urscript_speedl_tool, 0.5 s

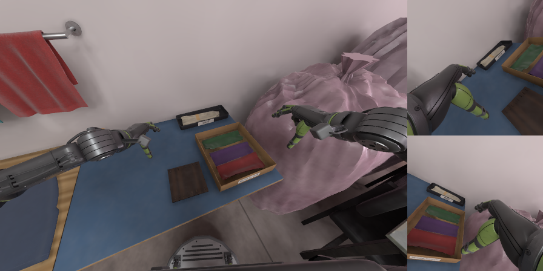R 270 317 333, -14 94 31, -15 -34 93, 96, tips 16 -12 123, 24 106 124, 6 106 125, -10 40 66, -22 39 60. L -202 411 358, 17 96 24, -3 25 -97, 96, tips 15 12 123, 24 -106 124, 6 -106 125, -10 -40 66, -21 -39 59. Base. Head -3 46. Camera 1424, 0 72 69, 100 0 0

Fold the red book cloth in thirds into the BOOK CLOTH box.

halt
